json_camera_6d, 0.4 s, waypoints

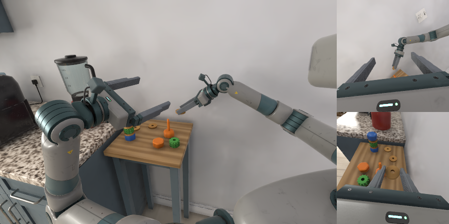R 67 -13 902, -72 44 54, 36 -43 83, 51. L -57 -60 532, 63 -31 71, 71 61 -36, 128. Base. Camera 1388, -5 -90 -44
{"right": {"position": [0.067, -0.013, 0.902], "rotation": [-0.597, -0.788, -0.149, 0.359, -0.428, 0.829], "gripper": 0.051}, "left": {"position": [-0.057, -0.060, 0.532], "rotation": [0.319, -0.733, -0.601, 0.709, 0.605, -0.362], "gripper": 0.128}, "base": [0.000, 0.000, 0.000]}

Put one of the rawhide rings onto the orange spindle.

{"right": {"position": [0.001, 0.016, 0.876], "rotation": [-0.597, -0.788, -0.150, 0.359, -0.430, 0.828], "gripper": 0.042}, "left": {"position": [-0.058, -0.060, 0.532], "rotation": [0.320, -0.733, -0.601, 0.708, 0.606, -0.362], "gripper": 0.128}, "base": [0.000, 0.000, 0.000]}
